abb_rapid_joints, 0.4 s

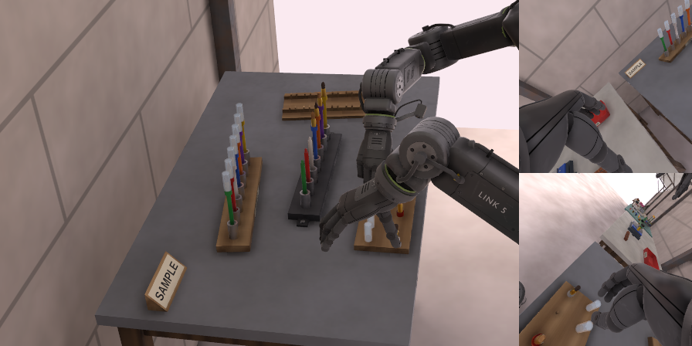R joints 56 32 -70 118 70 -66 -10, 381 27 919, 1 1 -100, 4 100 1, 22, tips 12 22 105, 20 56 105, 5 57 106, -8 34 55, -18 33 50. L joints -66 73 94 125 88 -81 18, 363 437 1117, 0 0 -100, -100 0 0, 81, tips 13 10 103, 18 -89 104, 3 -90 105, -11 -90 102, -24 -88 86. Torso joints 726. Base. Camera 217 1435 1929, 23 -80 -56, -97 -22 -9
T_ROB_R: MoveAbsJ [56.0,31.6,-70.2,118.1,70.2,-66.2,-10.2], vmax, fine, tool0;
T_ROB_R: g_MoveTo 22.1;
T_ROB_R: Set_thumb [12.3,22.1,104.5];
T_ROB_R: Set_index [19.7,56.5,105.0];
T_ROB_R: Set_middle [5.0,57.2,105.5];
T_ROB_R: Set_ring [-8.4,34.2,55.0];
T_ROB_R: Set_little [-18.0,32.6,49.7];
T_ROB_L: MoveAbsJ [-66.0,72.8,93.8,125.3,88.1,-80.8,18.4], vmax, fine, tool0;
T_ROB_L: g_MoveTo 80.6;
T_ROB_L: Set_thumb [12.6,10.4,103.3];
T_ROB_L: Set_index [17.7,-89.1,104.2];
T_ROB_L: Set_middle [3.4,-89.6,105.2];
T_ROB_L: Set_ring [-10.5,-90.1,102.1];
T_ROB_L: Set_little [-23.6,-87.9,85.7];
Set_torso [725.7];
Set_base [0.0,0.0,0.0];

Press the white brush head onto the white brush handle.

T_ROB_R: MoveAbsJ [52.8,25.2,-75.3,115.1,66.2,-64.6,-12.7], vmax, fine, tool0;
T_ROB_R: g_MoveTo 22.4;
T_ROB_R: Set_thumb [12.4,22.2,104.5];
T_ROB_R: Set_index [19.6,56.3,105.0];
T_ROB_R: Set_middle [5.0,57.8,106.0];
T_ROB_R: Set_ring [-8.4,34.3,54.4];
T_ROB_R: Set_little [-17.9,32.3,49.4];
Set_base [0.0,-0.1,0.0];
